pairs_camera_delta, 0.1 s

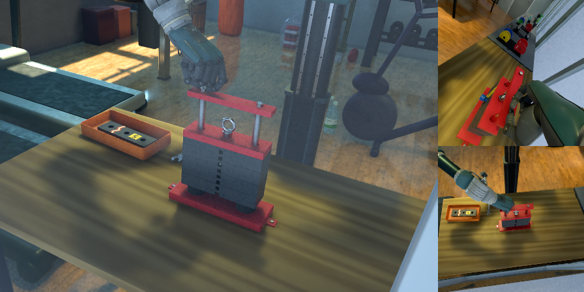R -35 -115 843, -7 87 49, 87 30 -39, 3, tips 17 34 106, 19 59 109, 6 45 63, -10 42 56, -22 42 51. Base. Camera 1395, 7 -87 -49

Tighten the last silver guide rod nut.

position x=-1 y=+1 z=+0 rotation rx=+1.7 ry=-19.5 rz=-10.6 grip=+4 thumb thumb_x=+0 thumb_y=-4 thumb_z=+0 index index_x=+0 index_y=+1 index_z=-1 middle middle_x=+0 middle_y=-1 middle_z=+1 ring ring_x=+0 ring_y=+0 ring_z=+0 little little_x=+0 little_y=+0 little_z=+0 | base forward=+0 left=+0 turn_left=+0.0
